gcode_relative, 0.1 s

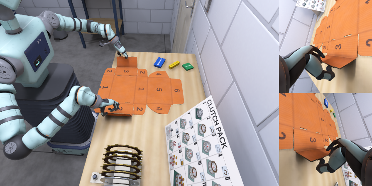R 508 -236 68, 14 -21 -97, 80 60 -1, 21, tips 16 17 88, 14 66 91, 5 36 62. L 506 218 68, 14 21 -97, -81 59 1, 21, tips 16 -17 89, 14 -65 92, 5 -36 62. Base. Camera 691 -652 745, -6 63 -77, 100 7 -1

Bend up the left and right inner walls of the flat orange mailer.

T1 G91 G1 X0.4 Y-4.2 Z-2.0 A1.1 B-0.2 C-0.2 S24.7
T2 G91 G1 X0.2 Y4.7 Z-1.9 A-1.6 B0.0 C0.2 S24.8
T2 M100 (thumb) -0.6 2.1 0.9
